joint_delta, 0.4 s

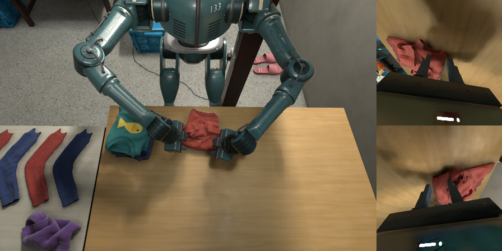R joints 96 24 -115 80 -56 58 -41, 494 -43 37, -14 39 -91, -98 8 19, 40. L joints 85 23 -96 66 -67 80 -62, 515 75 37, -27 -31 -91, 95 -23 -20, 40. Torso joints 329. Base. Camera 817 -41 859, -43 2 -90, 0 100 2

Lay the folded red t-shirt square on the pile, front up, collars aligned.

R490499497501493489500500 L491498497498495491498500 B500500500
